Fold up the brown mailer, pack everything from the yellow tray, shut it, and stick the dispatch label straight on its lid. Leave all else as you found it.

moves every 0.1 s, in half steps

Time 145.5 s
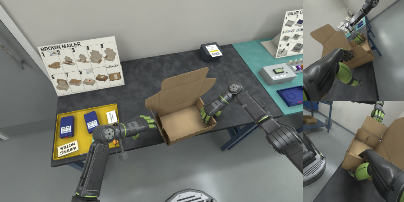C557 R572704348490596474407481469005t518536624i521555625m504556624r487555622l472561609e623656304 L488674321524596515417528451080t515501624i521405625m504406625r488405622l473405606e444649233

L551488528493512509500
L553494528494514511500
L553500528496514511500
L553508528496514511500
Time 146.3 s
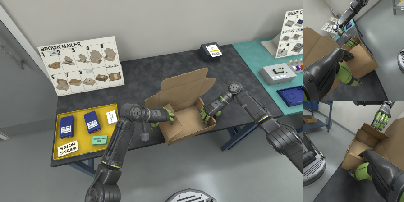C557 R572704348490596474407482469005t518536624i521555625m504556624r487555622l472561609e623656304 L508678331514599505407514467079t515501624i521407625m504407625r488405622l473405606e456650255

L527550514500508502500
L516556510500508500500m500497500
L507554507500508500500m500496500
L503534504500506500500
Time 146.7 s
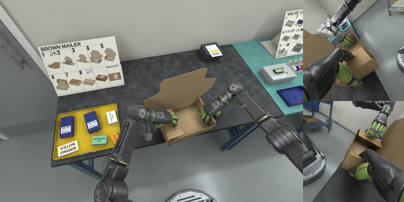C557 R572704348490596474407482468005t518536624i521555625m504556624r487555622l472561609e623656304 L511689334514599504405514473081t515501624i521406625m504405625r488405622l473405606e461654258

L502514500
Lm500500501
L500502500500500502500
L500504500m500501501
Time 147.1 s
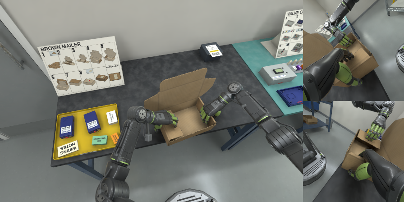C557 R572704348490596474407482468005t518536624i521555625m504556624r487555622l472561609e623656304 L511690334514599504404515475082t515501624i521405625m504403625r488405622l473405606e462655258

L494516499500502502500m500502500
L487530494498504502500i500501501
L482536489498504500500m500503500
L481536485
